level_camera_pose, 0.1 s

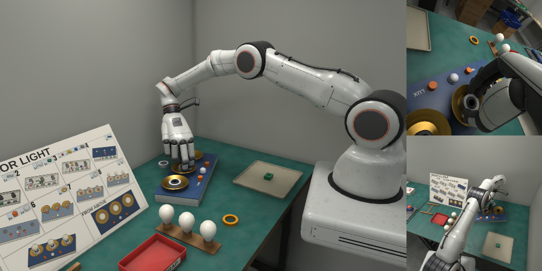R -77 531 1029, 0 100 0, 30 -1 -95, 35, tips 22 37 177, 34 92 178, 9 94 178, -14 57 94, -30 56 85. Base. Camera 594, 0 37 93, 100 1 0
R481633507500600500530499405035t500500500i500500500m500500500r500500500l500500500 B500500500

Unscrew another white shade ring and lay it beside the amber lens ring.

R480633508501600500564499423017t501518496i499492498m499491497r500500497l501501497
